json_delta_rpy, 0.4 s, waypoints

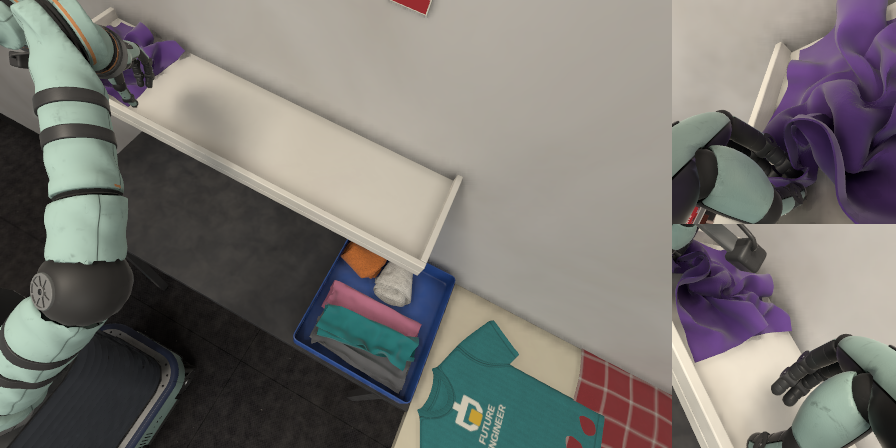R 571 -147 1297, 0 1 -100, 93 36 0, 34, tips 13 16 105, 18 62 106, 3 63 105. L 605 72 1213, 0 0 -100, -71 -70 1, 0, tips 14 -36 102, 18 -47 104, 3 -46 103. Base. Camera 272 -615 1776, 45 11 -89, 45 -89 12

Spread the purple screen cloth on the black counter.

{"right": {"position": {"x": -0.3, "y": -0.5, "z": -0.1}, "rotation": {"roll": -0.1, "pitch": -0.1, "yaw": -0.5}, "thumb": {"thumb_x": -0.1, "thumb_y": -0.9, "thumb_z": -0.5}, "index": {"index_x": 0.1, "index_y": 0.1, "index_z": 0.2}, "middle": {"middle_x": 0.0, "middle_y": 0.8, "middle_z": 0.1}}, "left": {"position": {"x": -0.5, "y": 1.8, "z": 17.3}, "rotation": {"roll": 0.0, "pitch": -0.3, "yaw": -3.7}, "thumb": {"thumb_x": 1.0, "thumb_y": -10.0, "thumb_z": -4.0}, "index": {"index_x": -1.2, "index_y": 9.9, "index_z": -4.0}, "middle": {"middle_x": 0.1, "middle_y": 2.1, "middle_z": -0.9}}, "base": {"forward": 0.5, "left": -0.5, "turn_left": 0.0}}
